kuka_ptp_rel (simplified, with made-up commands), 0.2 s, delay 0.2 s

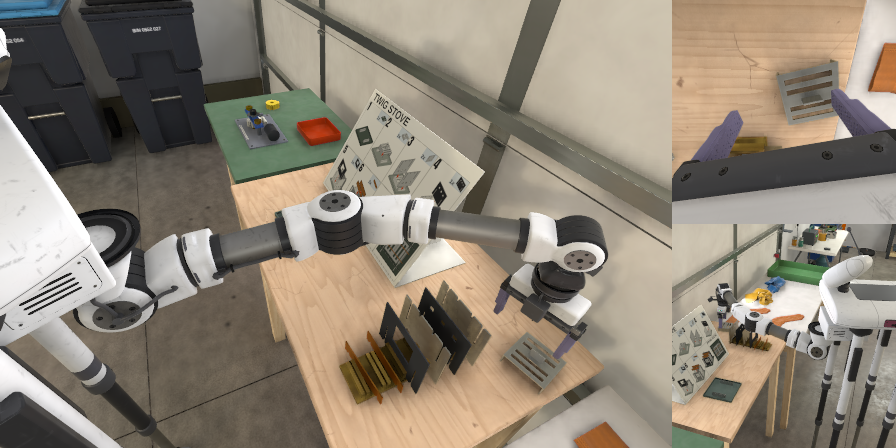R joints 21 96 86 45 90 94 122, 749 -481 71, 4 -4 -100, -13 -99 4, 109. Torso joints 588. Base. Camera 230 -477 653, 54 52 -67, 70 -71 2

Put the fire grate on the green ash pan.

PTP_REL {A1 1.34, A2 0.11, A3 0.91, A4 -0.36, A5 1.12, A6 -0.60, A7 -0.97}
